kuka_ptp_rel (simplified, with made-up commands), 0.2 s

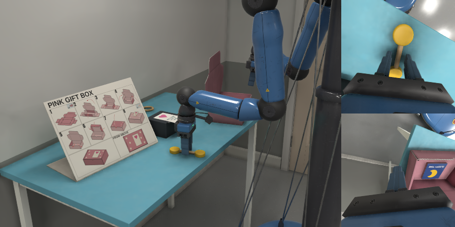R joints 20 15 95 10 -110 -59, 510 -334 119, 7 16 -99, -68 73 7, 0. L joints 24 -16 113 0 -97 6, 313 319 20, 0 0 -100, -50 87 0, 34. Torso joints 717. Base. Camera -700 1267 697, 71 -61 -35, -66 -75 -2

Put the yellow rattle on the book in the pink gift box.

L: PTP_REL {A1 0.03, A2 0.08, A3 -1.10, A4 0.00, A5 1.02, A6 -0.02}
